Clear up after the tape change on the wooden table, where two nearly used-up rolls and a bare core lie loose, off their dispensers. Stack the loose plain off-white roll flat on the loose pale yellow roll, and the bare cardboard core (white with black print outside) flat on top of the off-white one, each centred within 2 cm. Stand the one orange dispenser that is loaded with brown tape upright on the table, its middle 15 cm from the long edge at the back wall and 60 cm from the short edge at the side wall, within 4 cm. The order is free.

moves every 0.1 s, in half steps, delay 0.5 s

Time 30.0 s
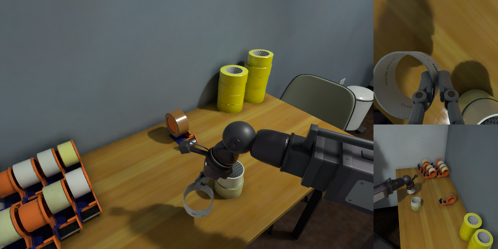C537 R505623347455589505511500599007e549580333

hold
hold
R522500522
R544500546502498498500
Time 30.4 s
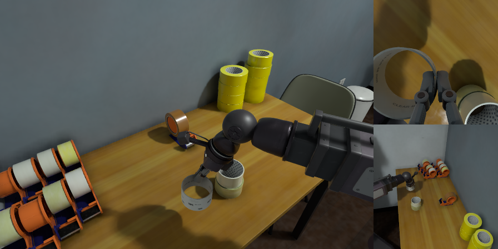C537 R505617347456590505512500599003e549573334

R562500563
R571500572502500498500
R577500578504500498500
R575500576504500496500
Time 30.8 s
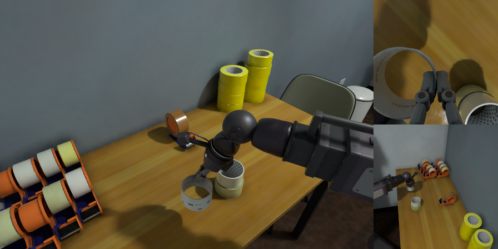C537 R506617348456590505511500599002e549573334

R562502563
R546502548
R524500526502500498500
hold
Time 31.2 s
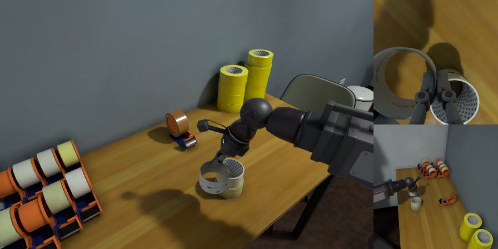C537 R519617362457590506511499599002e559573343

R500500500
hold
R500502500
R498508500
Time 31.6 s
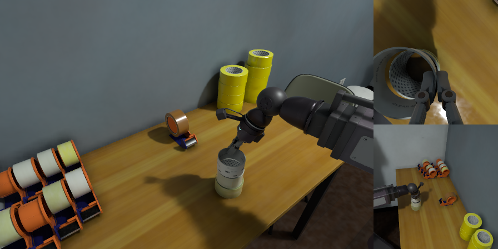C537 R532617374458591507510497599002e569573353

R498514500e500514498
R500514500e502516500
Re502508498
hold
R500504502500500498500
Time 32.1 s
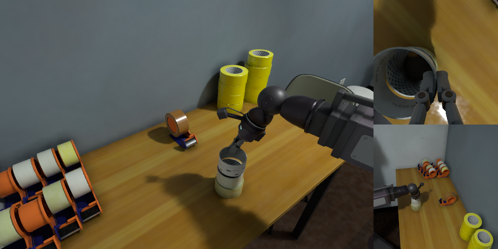C537 R532617374459591507510497599002e570573354

hold
hold
R500504500500500498536
hold
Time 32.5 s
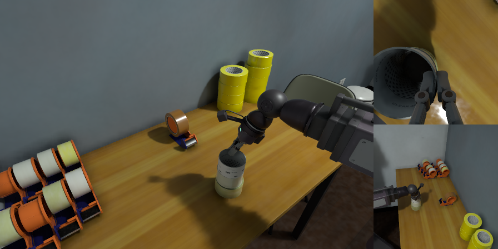C537 R532619374458591508511496599002e570575354

hold
hold
hold
hold
hold
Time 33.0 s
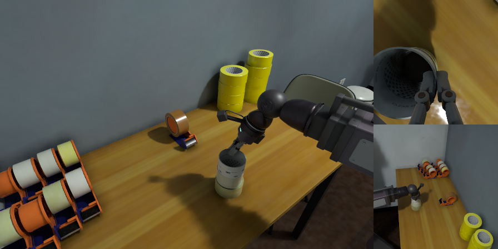C537 R532619374458591508511496599002e570575354

hold
hold
R500490500e502492500
R500474500e502476500
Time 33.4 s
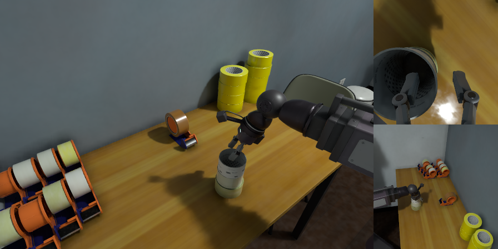C537 R532620374459591508510496599042e570575354

R500458500e502462500
R500448500e504456500
R500440500e508456499
R500444502e506456499
R500446502e502456500
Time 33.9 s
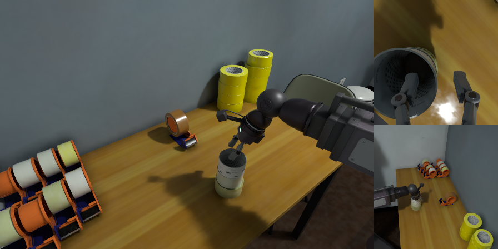C537 R532618374459591508510496599042e570575354

R500446500e502456500
R500452500e500458498
R500464500e496462500
R500482500
